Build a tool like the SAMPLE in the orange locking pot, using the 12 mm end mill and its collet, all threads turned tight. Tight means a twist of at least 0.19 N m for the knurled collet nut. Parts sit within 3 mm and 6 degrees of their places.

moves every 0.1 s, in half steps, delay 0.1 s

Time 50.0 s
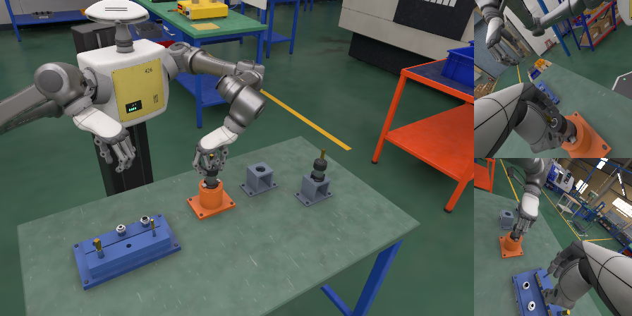C536 R429630426500600500594500466030t515528634i525574635m507574635r489574631e328623436 L488656454500600500596500528034t514476634i527425636m507426636r490456562e516619546

L498498504502500500500e491494491
L500498504500440498500t500501500e552498550
L501498508500408498500t500501500i500499500m500499500
L499498508500396500500t499503500i500497500m500496500
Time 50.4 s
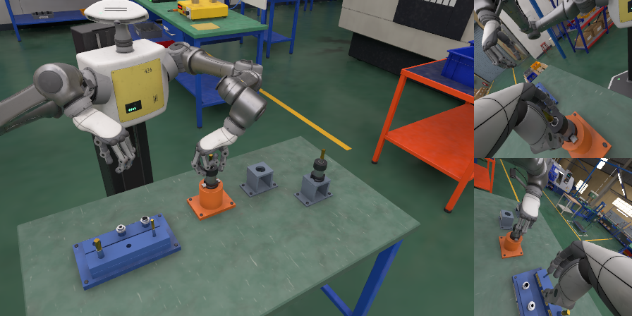C536 R429631426500600500594500466030t515528634i525574635m507574635r489574631e328622436 L487656454501600500595499530037t514477634i527423636m507424636r490456564e515618544

L498498504498394502500t499506500i499492500m500491499r500500503
L498498502498398502500t499504500m500491499r500500505e530458554
L496498502498400502500i499496500m500495500r500500506
L496498504498400500500t501496500i499502500m500501500r500500505e502494504
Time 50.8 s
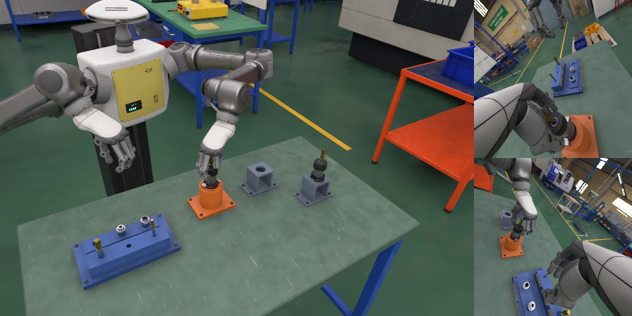C536 R429630426500600500594500466030t515528634i525574635m507574635r489574631e328623437 L488656454501600501546499589049t513482634i526417636m507416635r490457567e526611560

L498498504498398500500t501493500i500505500m500505500
L498498502498392500500i500505500m500505500
L498498500498390498500t501495500i500506500m500505500
L498498500498390498500t500501500i500506500m500505500
